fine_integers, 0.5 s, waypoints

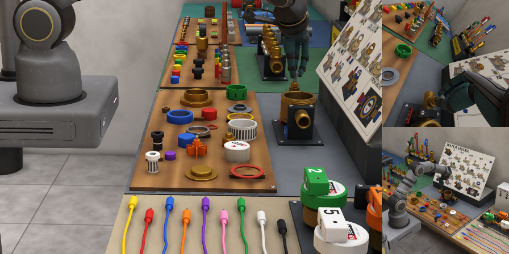R 572 65 936, 1 -2 -100, 50 86 -1, 6, tips 13 29 105, 20 47 105, 5 48 106. Base. Camera 389 -1261 1264, -3 95 -32, 100 3 0
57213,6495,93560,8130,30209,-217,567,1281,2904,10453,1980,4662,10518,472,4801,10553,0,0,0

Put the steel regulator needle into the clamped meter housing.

57183,6526,92367,8137,30186,-238,428,1294,2916,10432,1967,4664,10528,472,4821,10563,-10,-5,-2
